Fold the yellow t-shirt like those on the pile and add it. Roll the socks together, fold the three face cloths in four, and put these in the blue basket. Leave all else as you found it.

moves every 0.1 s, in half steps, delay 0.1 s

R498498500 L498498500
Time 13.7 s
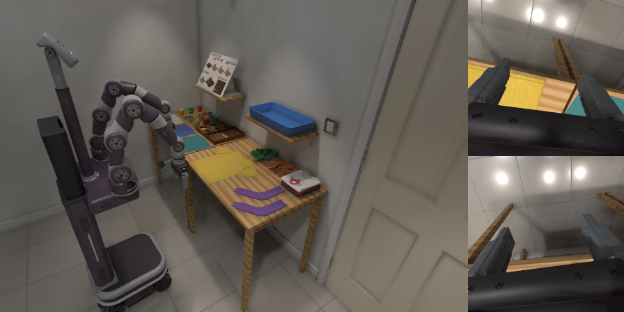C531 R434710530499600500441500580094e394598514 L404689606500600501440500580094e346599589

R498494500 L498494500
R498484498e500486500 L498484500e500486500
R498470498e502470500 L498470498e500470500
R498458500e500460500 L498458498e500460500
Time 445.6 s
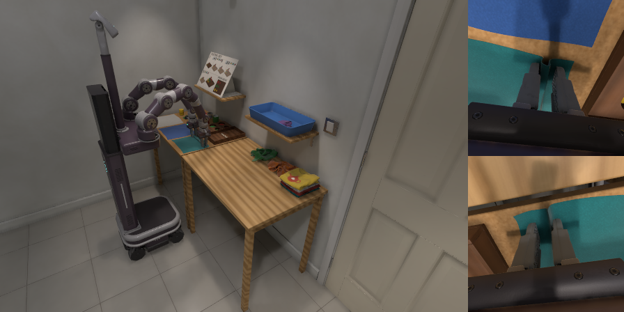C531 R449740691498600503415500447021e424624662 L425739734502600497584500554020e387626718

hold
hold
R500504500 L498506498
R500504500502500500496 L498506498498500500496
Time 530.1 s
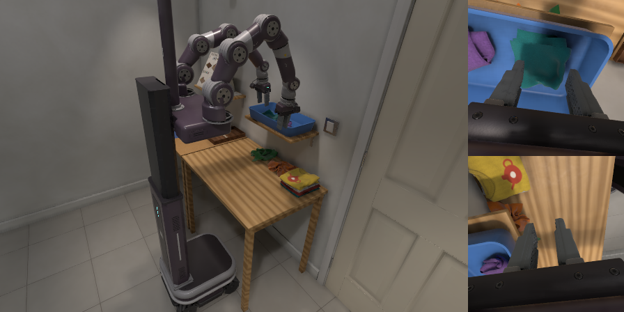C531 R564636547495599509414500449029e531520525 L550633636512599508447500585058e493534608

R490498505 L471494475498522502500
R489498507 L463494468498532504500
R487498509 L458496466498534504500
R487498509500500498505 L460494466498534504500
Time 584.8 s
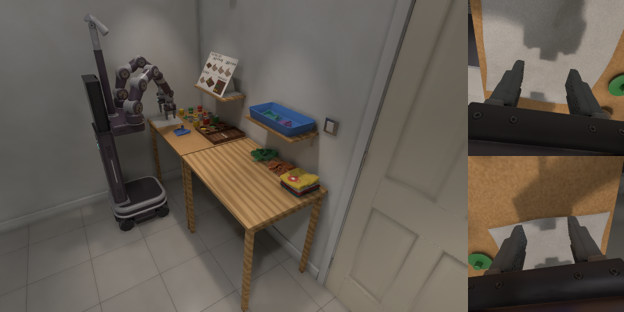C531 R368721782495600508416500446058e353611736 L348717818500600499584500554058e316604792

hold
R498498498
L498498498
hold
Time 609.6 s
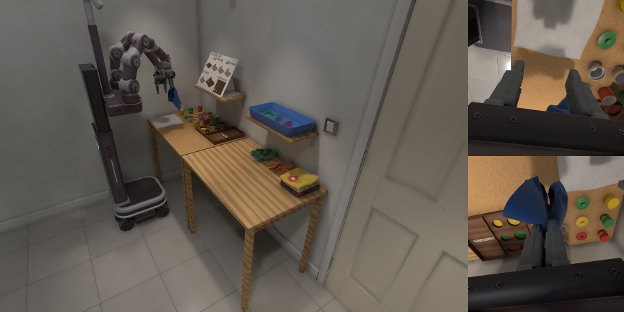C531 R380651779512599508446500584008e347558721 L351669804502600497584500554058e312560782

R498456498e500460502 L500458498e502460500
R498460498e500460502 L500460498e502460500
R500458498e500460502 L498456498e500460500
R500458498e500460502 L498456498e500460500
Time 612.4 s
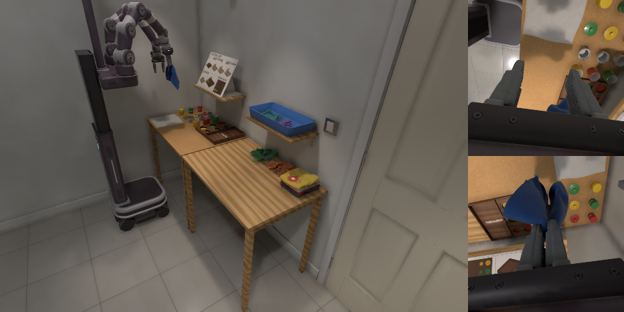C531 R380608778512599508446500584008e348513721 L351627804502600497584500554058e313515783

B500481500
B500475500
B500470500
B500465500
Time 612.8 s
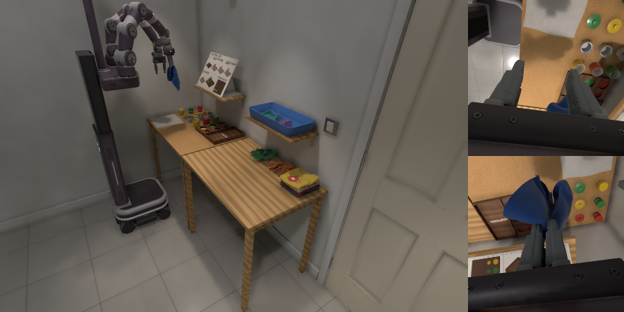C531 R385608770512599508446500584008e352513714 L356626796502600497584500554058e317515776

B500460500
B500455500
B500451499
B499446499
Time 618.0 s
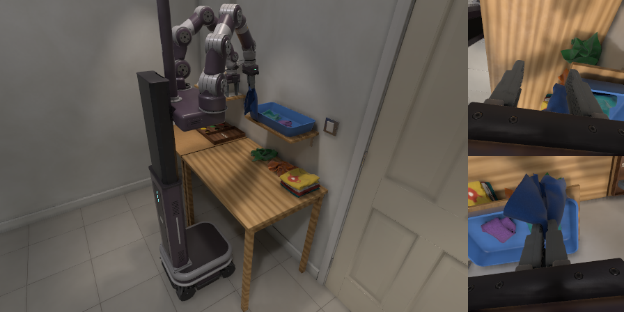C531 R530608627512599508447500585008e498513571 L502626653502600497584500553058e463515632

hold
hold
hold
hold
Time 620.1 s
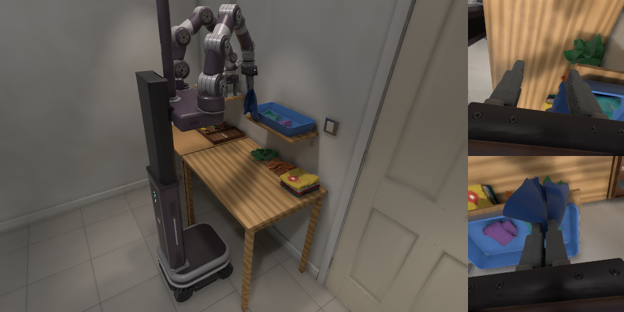C531 R526609625512599508447500585008e492512566 L497627650501600496584501553058e457515628

B441500500
B441500500
B446500499
B454500499
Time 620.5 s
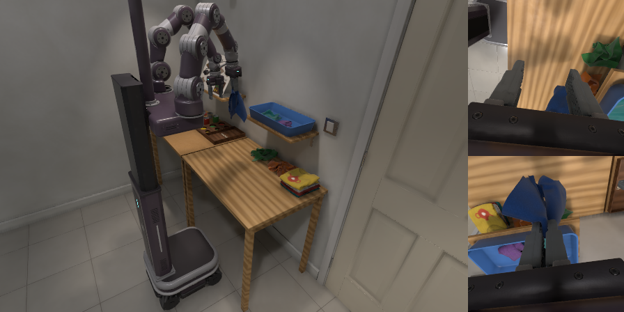C531 R503607610513599508447500585008e471512553 L474626635502600497585500553058e436515615

B465500500
B480500500
hold
hold
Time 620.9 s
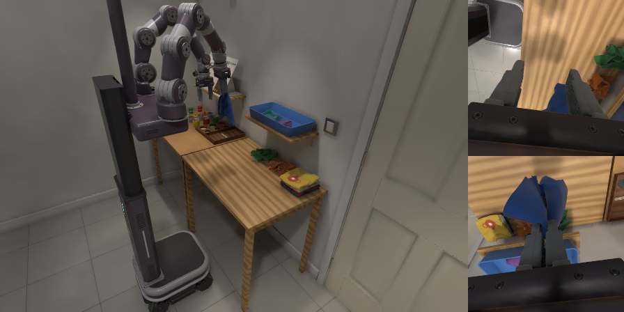C531 R490607601513599508447500585008e459513545 L461626627502600497585500553058e424515607

hold
hold
hold
hold
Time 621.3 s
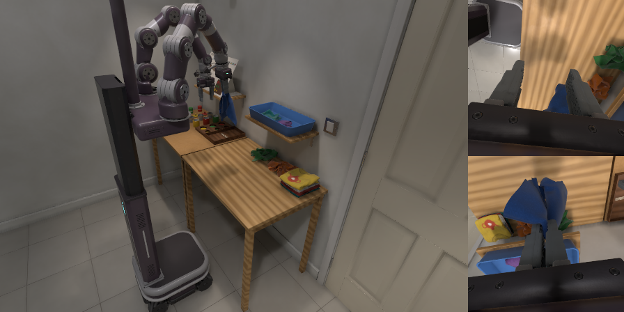C531 R492608603512599508447500585008e459513545 L463627628502600497585500553058e424515607

hold
hold
R504504500 L504502500
R502508500e500508500 L502508500e502508500
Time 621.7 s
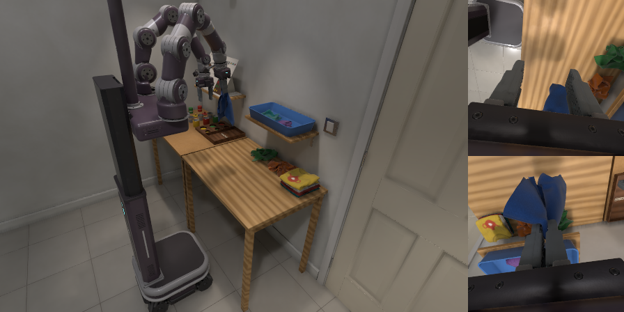C531 R491608602512599508447500585008e458513545 L462626627502600497585500553058e424515607

R500514498e500516500 L500514498e500516500
R498520496e500526500 L498522496e498526500
R496528496e500532500 L496528496e498532500
R498536496e500538500 L498536498e500538500
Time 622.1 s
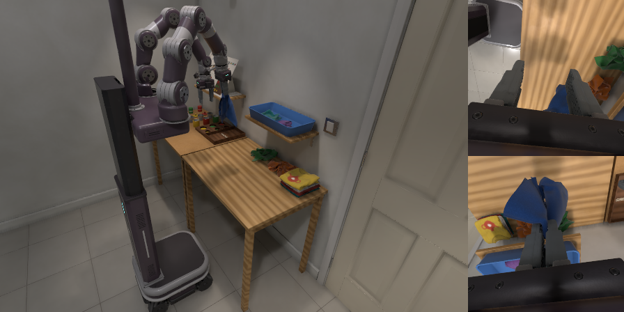C531 R491611602512599508447500585008e459516545 L463630628502600497585500553058e424519607

R500544498e502542502 L500542498e504542502
R500550498e503546506 L500550498e506546503
R500546498e502544504 L500548498e504546504
R498538498e500540500 L498540498e500542500
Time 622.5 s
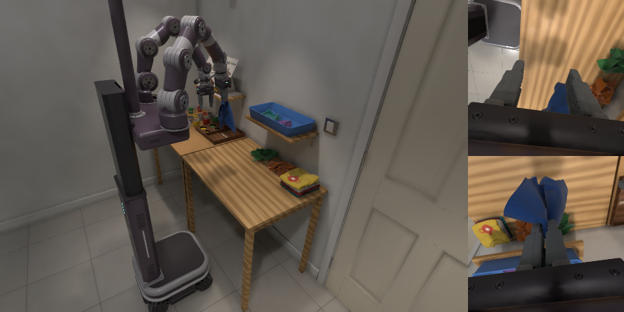C531 R491621602512599508447500585008e459525546 L463640628502600497585500553058e425528607

R498536498e500540500 L498536498e498538500
R498538496e500542500 L498536496e500540500
R498538496e500542500 L498540496e500542500
R500540498e500542500 L500542498e502544500
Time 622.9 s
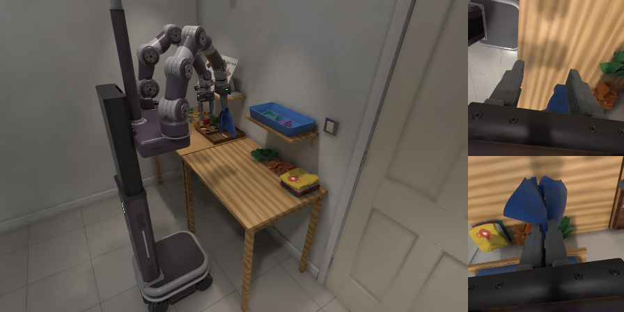C531 R491630602512599508447500585008e459534546 L462649628502600497585500553058e425537607

R500542498e500544502 L500542498e502544502
R500540498e500542500 L500538498e500542500
R498540498e500542500 L498540498e500542500
R498538498e500542500 L498538498e500542500
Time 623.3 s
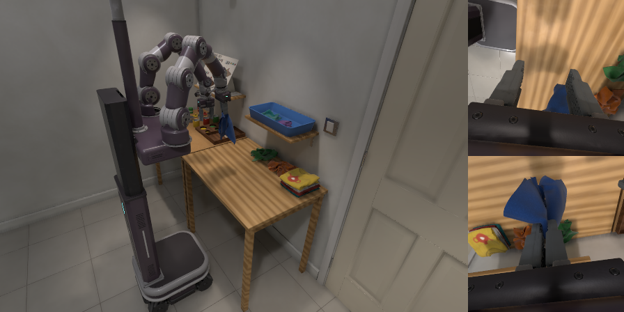C531 R491640602512599508447500585008e459543546 L463658628502600497585500553058e425546607

R498540498e500542500 L498540498e500542500
R498540498e500542500 L500540498e500542500
R500542496e500542500 L500542498e502542502
R500538498e500540500 L500538498e500540500
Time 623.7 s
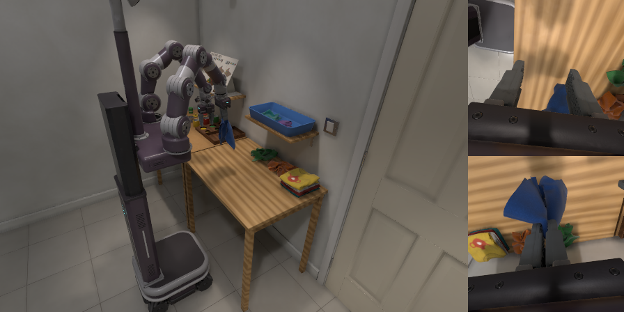C531 R491649602512599508447500585008e459553546 L462667628502600497585500553058e425556607

R498536498e500540500 L498536498e500540500
R498540498e500542500 L498538498e500540500
R500542498e502542502 L498542498e502544500
R500538496e500540500 L500540498e500542500
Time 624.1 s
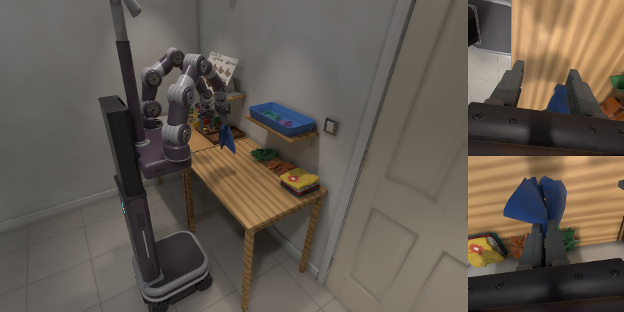C531 R491658602512599508447500585008e459562546 L462676628502600497585500553058e425564607

R498538496e500540500 L500538498e500540500
R498538498e500542500 L500538496e500540500
R498538498e500542500 L498538496e500540500
R500540498e500542500 L498540498e500542500
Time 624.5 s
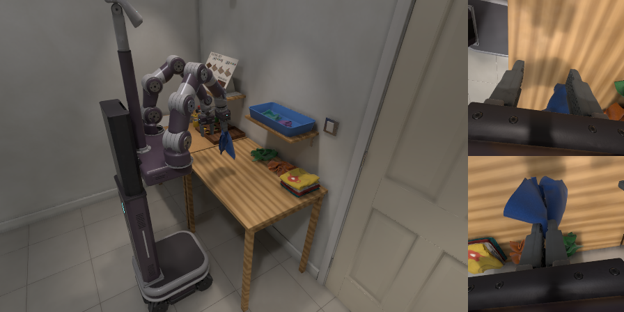C531 R491667602512599508447500585008e459570546 L463685628502600497585500553058e425574607

R500540498e500542500 L500538498e500542500
R500540498e500542500 L500540498e500542500
R498538498e500540500 L498540498e500542500
R498540498e500542502 L498540498e500542502
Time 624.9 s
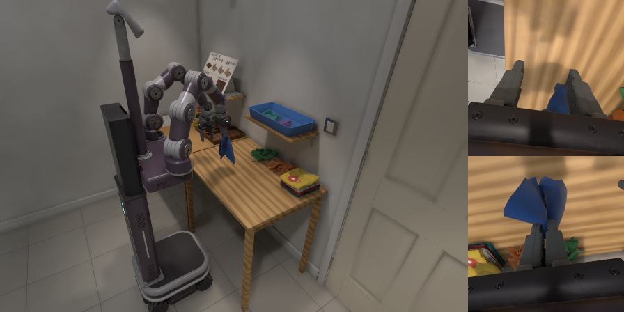C531 R491676602512599508447500585008e459580546 L463694628502600497585500553058e425583607

R498538498e500540500 L500536498e500540500
R500532498e500538498 L500532498e498536498
R500524498e498534496 L500524498e494532497
R500514498e500524496 L498516498e496522498
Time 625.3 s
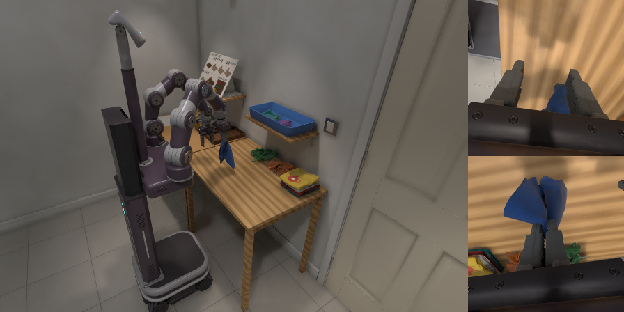C531 R491684602512599508447500585008e459588546 L463703628502600497585500553058e424591607

R498508498 L498508498e500510500
hold
hold
hold
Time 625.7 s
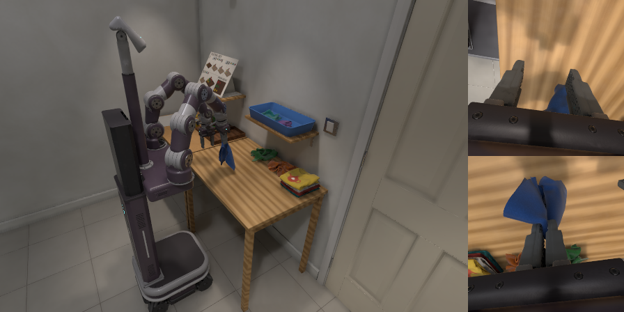C531 R491687602512599508447500585008e458592545 L462705628502600497585500553058e424594607

hold
hold
hold
hold
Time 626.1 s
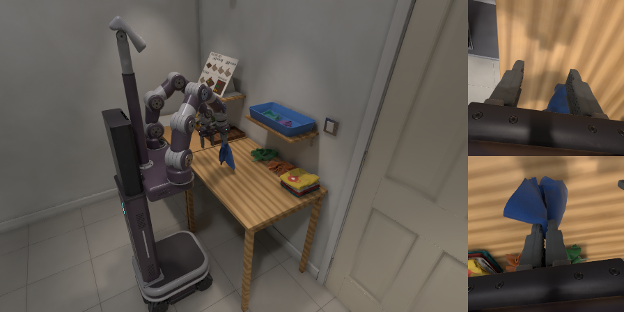C531 R491687602512599508447500585008e458592545 L462705628502600497585500553058e424594607

R505508489
R512520481498500502500
R521534470496500504500 L500498498
R530548461497500506500
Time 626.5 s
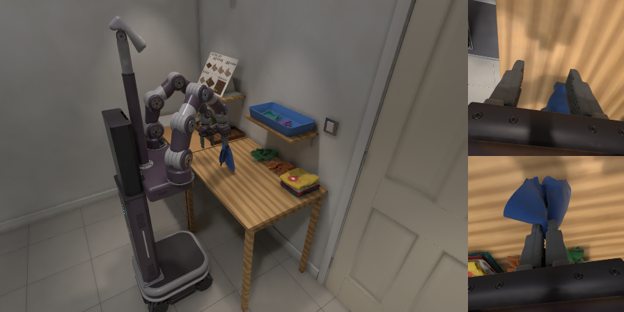C531 R493690600511599507447500585008e460592545 L462705628502600497585500553058e424594607

R534554454497500506500
R533552450
R533552450498500502500
R535552450
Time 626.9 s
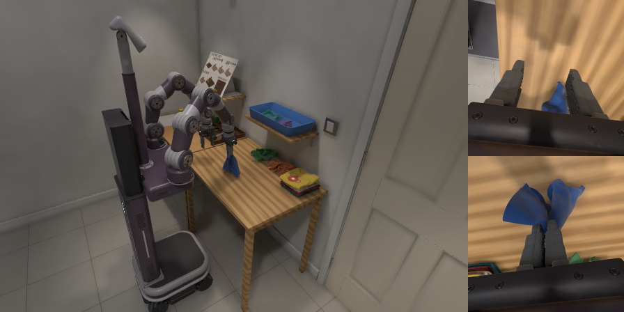C531 R500702590507600505447500585008e466596546 L463705628502600497585500553058e424594607

R535550450498500502500
R533550450
R533550450498500500500
R533550448496500502500
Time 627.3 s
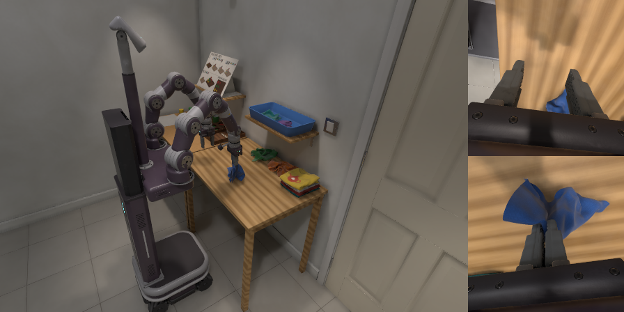C531 R508713579504600504446499584008e475601545 L463705628502600497585500553058e424594607

R535548450496500502500
R535548448498500502500
R535548448498500502500
R533548446496500502500
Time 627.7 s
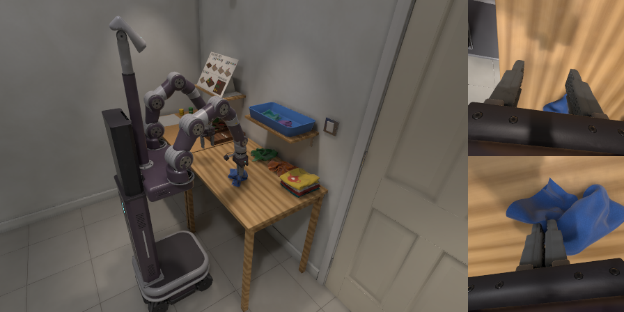C531 R516724568501600502446499584008e484607544 L463705628502600497585500553058e424594607

R533548446
R531546451498500500500
R524534461
R516520474
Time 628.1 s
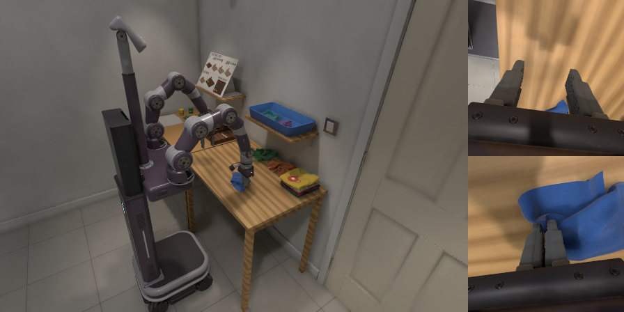C531 R522735557499600500446499584008e493615540 L463705627502600497585500553058e424594607

R507510487
hold
R498498500
hold
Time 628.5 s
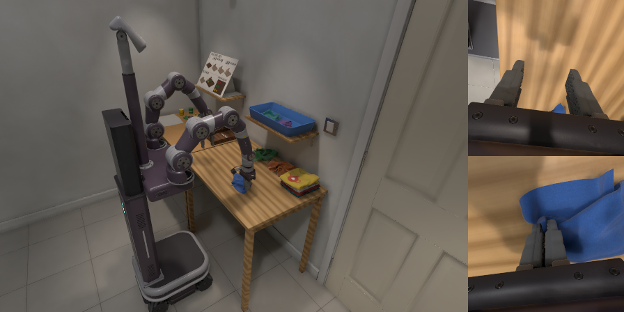C531 R524737555500600500446500584008e496618539 L463705627502600497585500553058e424594607

hold
R500498498500500500513
R502494496500500500521
R504490496
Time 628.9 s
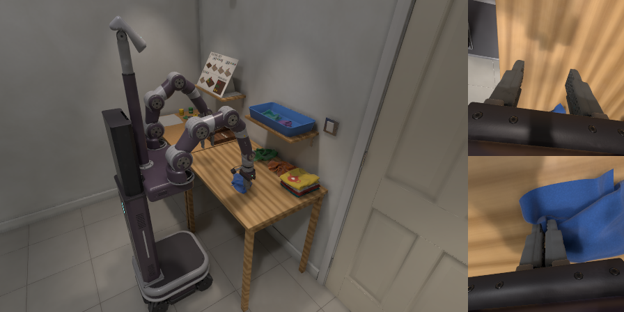C531 R524737555500600500446500584022e496618539 L463705627502600497585500553058e424594607

R502486496
R500486496 L500500500500496500500
R500490498500500498503 L504502500500488500500
R498490500 L510502499500480500500
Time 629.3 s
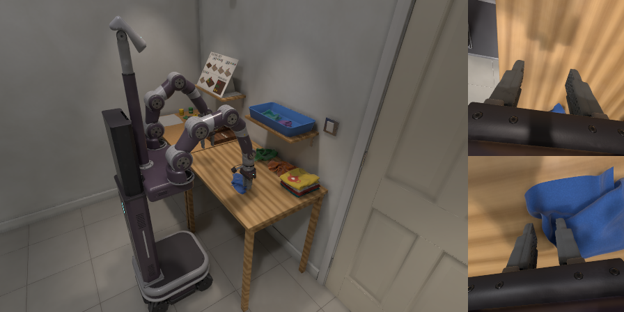C531 R525734554500600500446500584032e495616538 L463705628502600497583500555058e424594607

R496488500500500500503 L516504500502474502500
R496486500 L518506498502472502500
R496486500 L518506496500470500497
R496488500 L516506496500470500500
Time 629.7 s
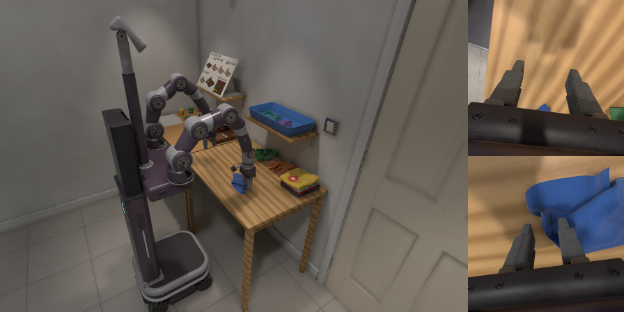C531 R524732555500600500446500584035e494614538 L467707627501600498571501571057e427596607

R494488501500500500505 L516506496502470500500
R492488501 L518508494502470502500
R492490501 L520508494500470502500
R492492501 L519506492500472500500
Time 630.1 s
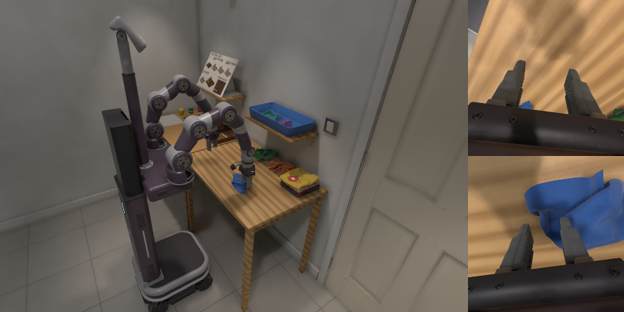C531 R523730555501600500446500584040e493612537 L471709626501600499552501585055e430598607

R492492501500500500504 L519506492502472500500
R492492501 L519508492502470500500
R492494501 L519508490500470500500
R492496501 L519508490500470500500
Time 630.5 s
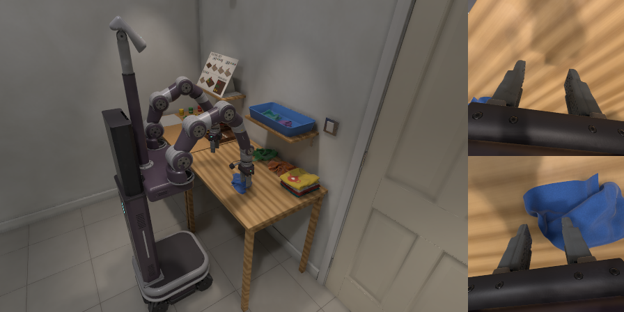C531 R522729555501600500446500584044e491611537 L475711625500600500532500595055e434600606

R490498501500500500503 L519508488500470500500
R490498501 L521508488500470500500
R488498503 L521508486500472500497
R486500503 L521508484500472500500
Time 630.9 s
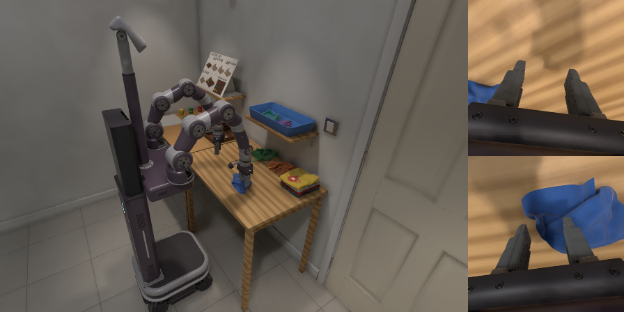C531 R520728556501600500446500584047e490610538 L480713622500600500509500600054e438603606

R486500503 L521510484500470500500
R484498504 L522510484500470498500
R482498504500500500504 L524510481500470498500
R482498504 L524508480500470498500
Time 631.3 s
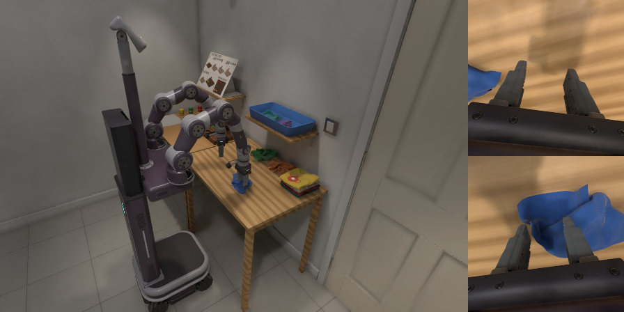C531 R517729557501600500446500584048e489610539 L485715619500600500487500599052e441606604

R482500504 L524510478500472500500
R480500504 L526510479500472500500
R480500504 L526512477500470500500
R479500506 L526512475500470498500
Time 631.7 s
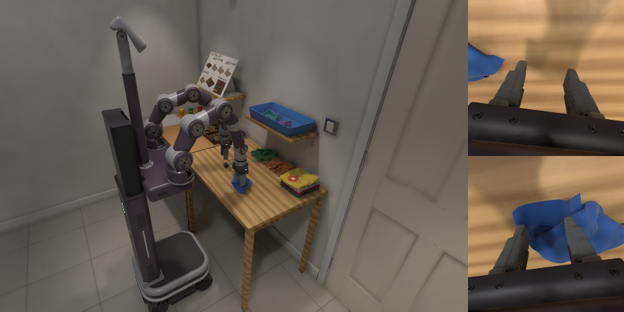C531 R513729558501600500446501584051e487609540 L491718614500600500465500594052e446609602

R479500506500500502503 L524510476500472498500
R482500504 L518508482500478500500
R488500503 L513504489500486500500
L505500493500494498500
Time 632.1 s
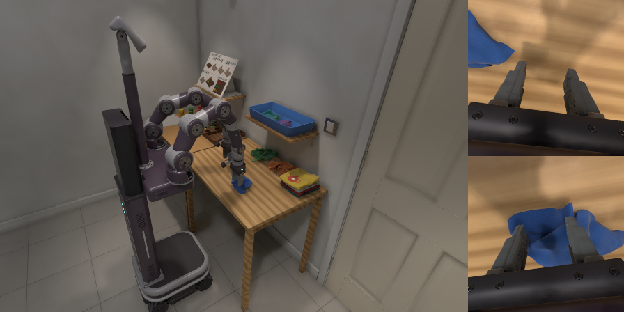C531 R510729559500600500446500584054e486609541 L496720610499600500448500585052e449612600

L500498498
hold
hold
hold
hold
